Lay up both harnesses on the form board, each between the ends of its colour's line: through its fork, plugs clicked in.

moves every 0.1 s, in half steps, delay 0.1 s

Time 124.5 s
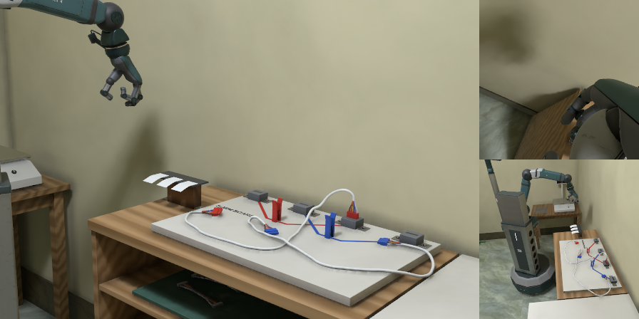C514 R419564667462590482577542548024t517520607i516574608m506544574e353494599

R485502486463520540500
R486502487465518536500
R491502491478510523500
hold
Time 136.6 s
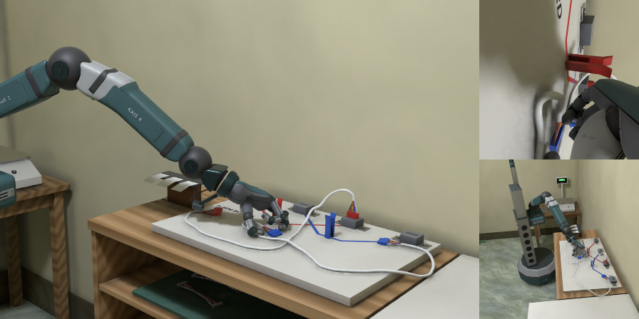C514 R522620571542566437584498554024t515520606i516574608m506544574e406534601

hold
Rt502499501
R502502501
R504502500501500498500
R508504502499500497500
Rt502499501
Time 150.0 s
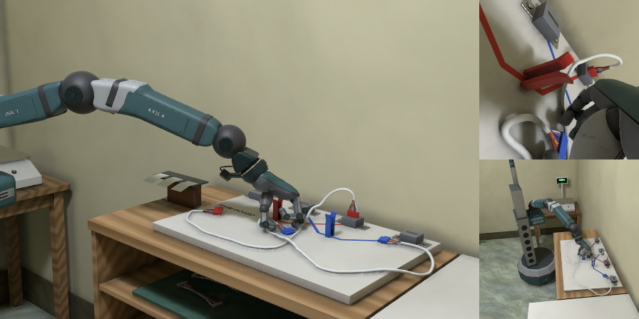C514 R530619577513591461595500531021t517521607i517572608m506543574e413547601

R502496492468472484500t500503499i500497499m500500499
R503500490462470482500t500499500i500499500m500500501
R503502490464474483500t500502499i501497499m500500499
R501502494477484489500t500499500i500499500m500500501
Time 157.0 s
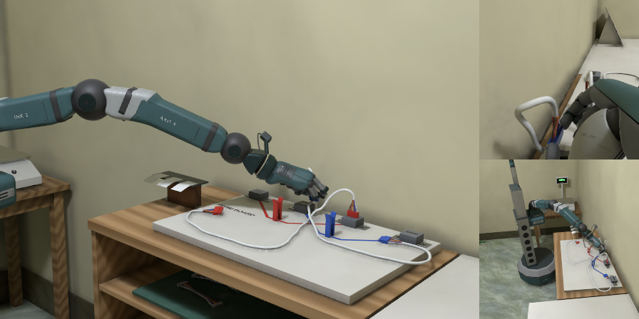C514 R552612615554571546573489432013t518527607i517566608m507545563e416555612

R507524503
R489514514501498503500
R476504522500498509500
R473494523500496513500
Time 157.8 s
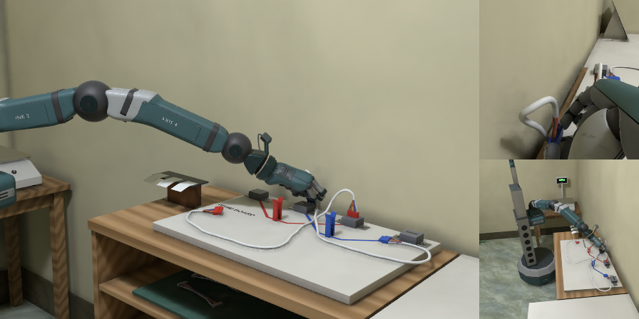C514 R549614619548574547575493434013t518527607i517566608m507545563e416553614

R477494478499502502500
R485498486
hold
R500500500
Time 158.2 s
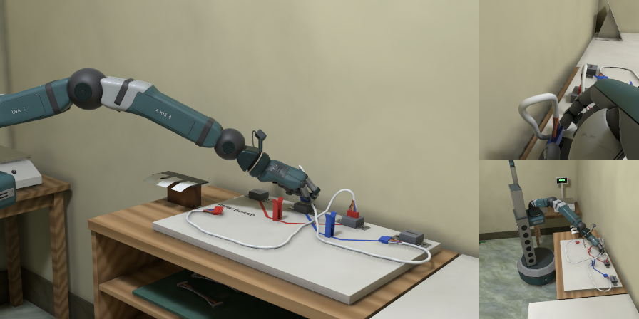C514 R544612615548575546574494433013t518527607i517566608m507545563e414547612

hold
hold
hold
R500506500
R499510497
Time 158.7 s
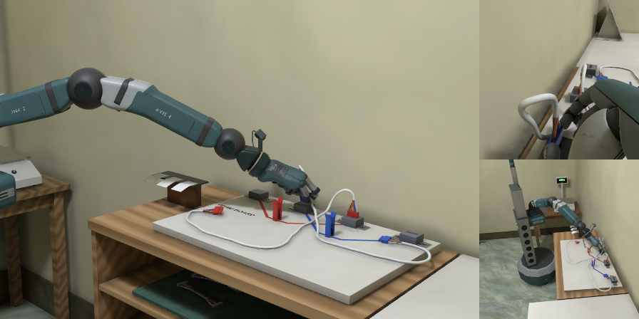C514 R544612615548575546574494433013t518527607i517566608m507545563e414547612

R499510497
R500508500
R500508500
R500510500
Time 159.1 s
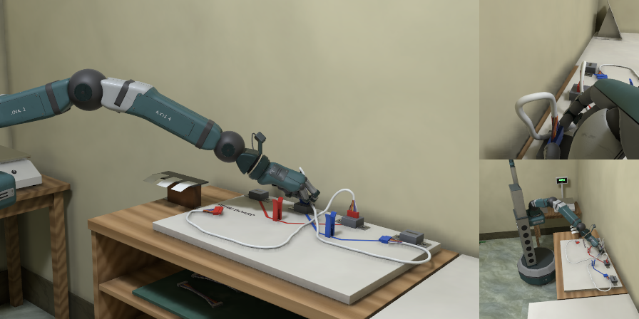C514 R544614615548575546574494433013t518528607i517566608m507545563e414547612

hold
hold
R501508503
hold
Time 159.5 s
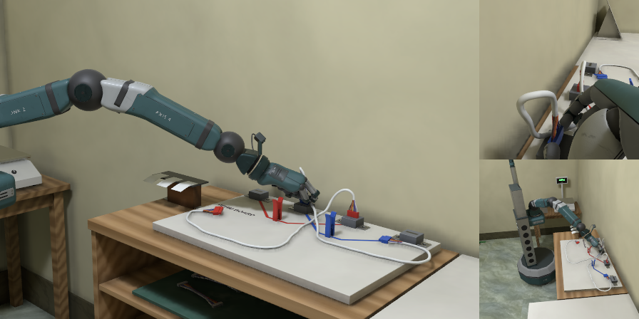C514 R544614615548575546574494433013t519528607i517566608m507545563e414548612

hold
Rt500525486
hold
hold
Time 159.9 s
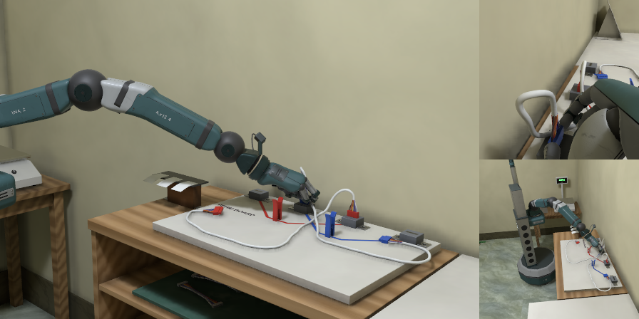C514 R544614615548575546574494433013t519528607i517566608m507545563e414548612

R500506500
R502502501
R501504503
hold
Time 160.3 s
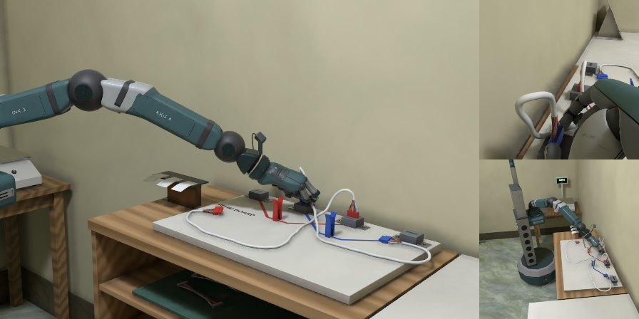C514 R545614615548575546574494433013t518528607i517566608m507545563e414548612

R500506500
R501508498
R501510498
R500512500
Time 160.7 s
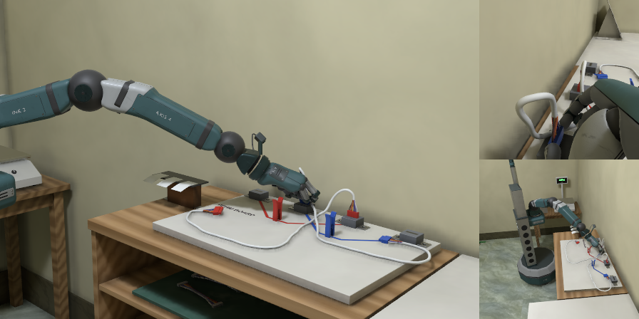C514 R545614615548575546574494433013t518527607i517566608m507545563e414548612

R500518500
R498524499501500503500
R498526499
R498528499
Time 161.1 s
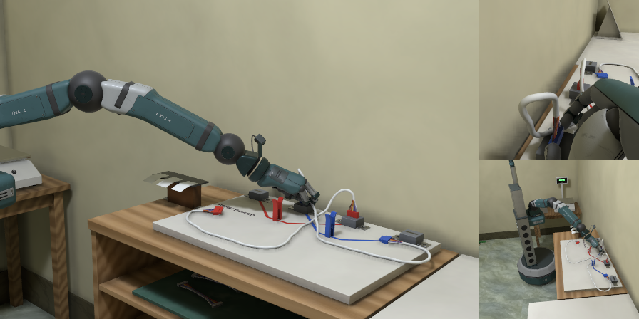C514 R544615615548575546574494433013t518528607i517566608m507545563e414548612

R498532499
R498538499t502525486
hold
hold
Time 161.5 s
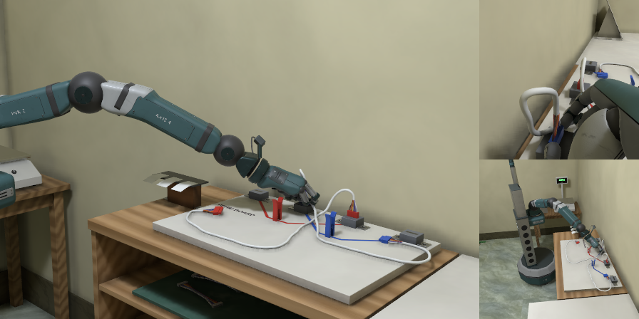C514 R544616615549574546574493433013t519528606i517566608m507545563e414549612

hold
R498526499
R498516499
R498506499
R498498499t501520491i504481489
R497496501t500507497i501493497
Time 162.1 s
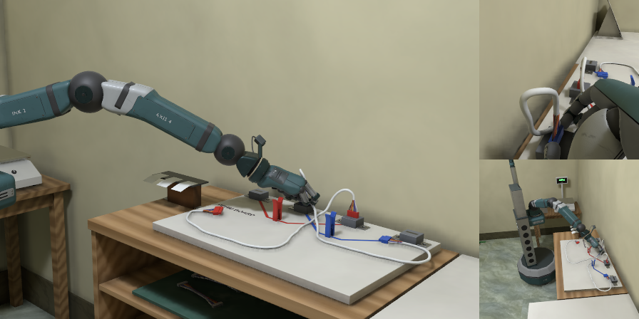C514 R544616615548575546574494433013t519528606i517566608m507545563e414548612

Rt500499500i500501500
Rt500496500i500503500
Rt500494500i500505500
Rt499492501i499507499m500499505
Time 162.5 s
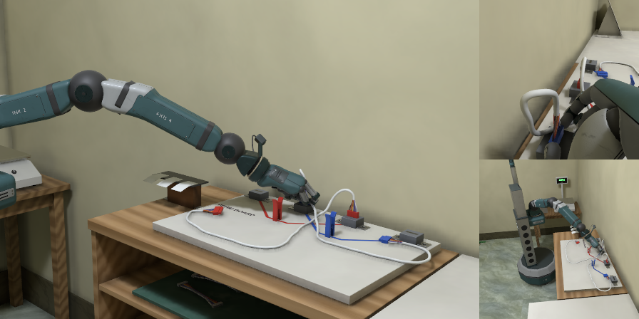C514 R544615615547575546574495433015t519527606i517569609m507545563e414548612

Rt498495500m500500506
R501500498i499503499m500500506
R500498496m500500506
R490486488500502500500i500499500
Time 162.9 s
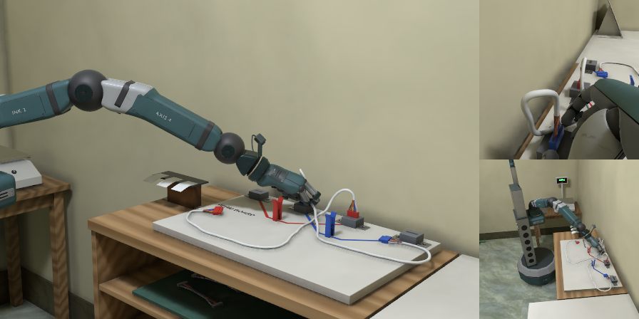C514 R544615615547575546574495433025t517520607i516575608m507544568e414548612

R479470479m500499504
R475460474498502499500
R473454474496500500500
R470444474488496501500
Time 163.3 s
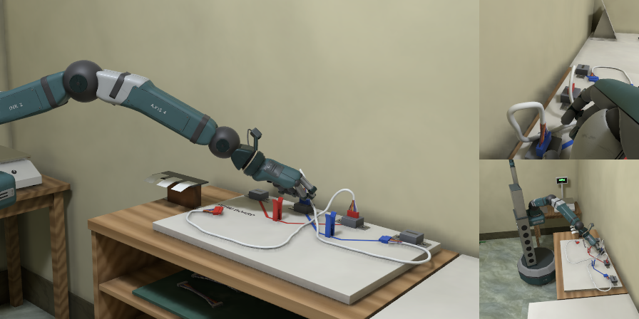C514 R541610611549575545573494432024t517520606i516574608m507543574e411541611

R468438478486494502500
R480458486490496502500
R494486495
R500502500
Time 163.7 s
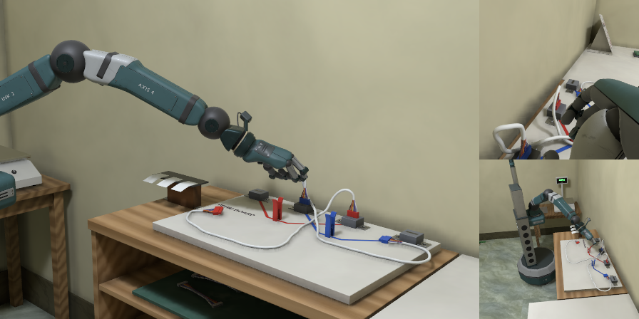C514 R535599607547578540574489434024t517520606i516574608m507543574e405530609

hold
R495494502497498501500t500504500i500496500
R477466502481486502500t500505499i501494498m500500499
R455438505462474504500t500503500i500497500m499500500
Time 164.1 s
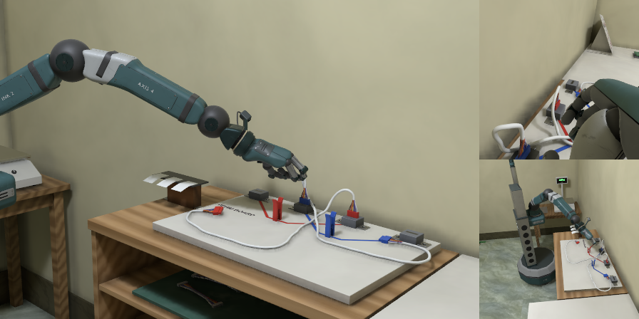C514 R534598606546579540575489435023t517521606i516573608m507543574e405530609

R439440506451464505500t500506499i501493498m500500499
R434468508447460508500t500500501i500501501m500500501
R433490510445458509500t501504499i501495499m500500499
R429498510443456508500t500497500i499503501m500500501
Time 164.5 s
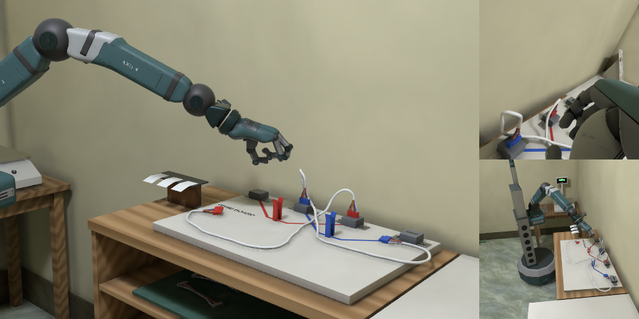C514 R522589607536591521588474461014t517526606i517567607m506543574e395517611

R427504509444456506500
R429506510444456506500t500497501
R430510511446456507500
R431514509447458508500
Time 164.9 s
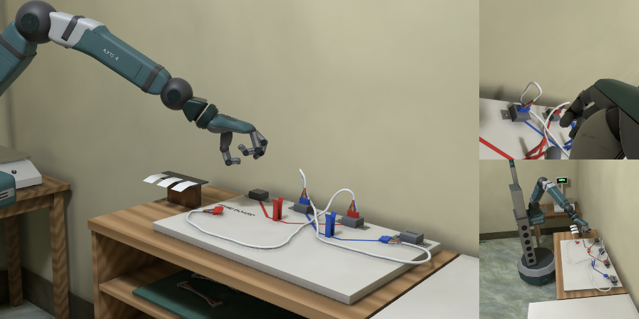C514 R507589607530595491596471503018t517524606i517570608m506543575e385508612

R437522507453462506500
R446530507458466504500
R453542506462470504500
R458550504469474505500
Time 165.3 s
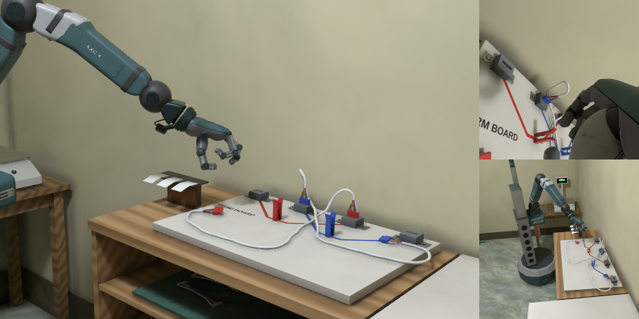C514 R493593608533588466590482539018t517524607i517570608m506543575e377503614

R465556503474478503500
R470562503477482502500
R472564502479482503500
R474560503481484502500
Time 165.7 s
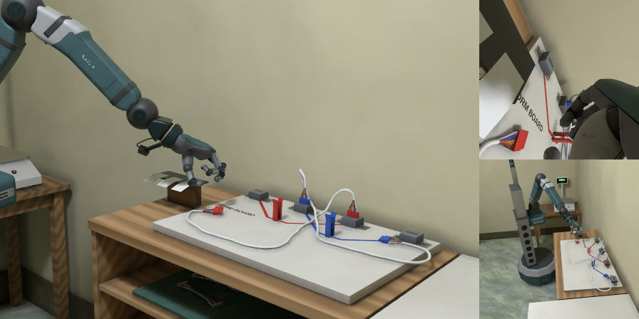C514 R486603608537581455583492556018t517524607i517570608m506543575e378503615

R481538502488490501500
hold
hold
hold
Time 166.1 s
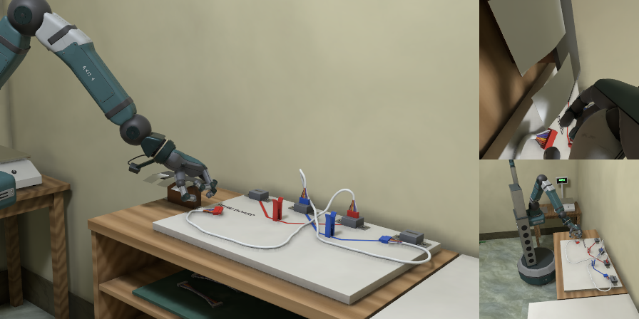C514 R482613609541576450577500564018t517524607i517570608m506543575e381505615

R508520493500502500500
R516538485
R512540488500502500500
R503528495
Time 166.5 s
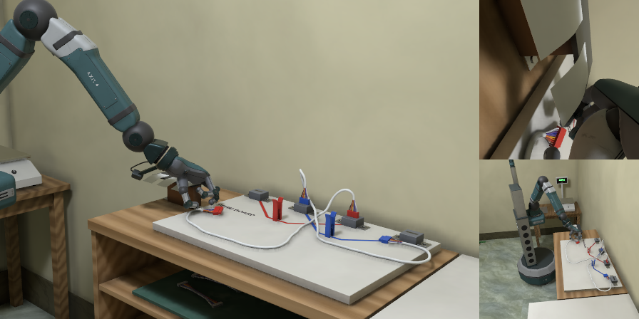C514 R484618607540577450578500563018t517524607i517570608m506543575e384507614

R498514499
R500506500
hold
Rt501505500i501495500
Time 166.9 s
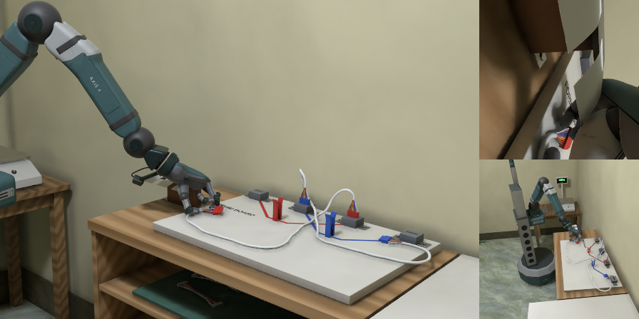C514 R484621606540577450578500562018t517524607i517570608m506543575e387509614

hold
R500502500i501495500
Ri501495500
Ri500495500
